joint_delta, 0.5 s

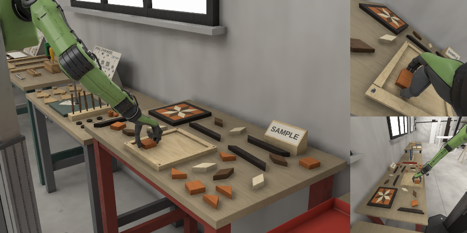R joints -45 54 99 -26 71, 262 -461 30, 0 -1 -100, 92 -39 0, 59, tips 15 10 124, 24 84 126, 6 83 125, -10 41 65. Torso joints 888. Base. Camera -921 -1390 683, 78 52 -34, 54 -84 -4

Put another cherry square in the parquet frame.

R431637568407712506t500497500i499503500m500504500r500500500
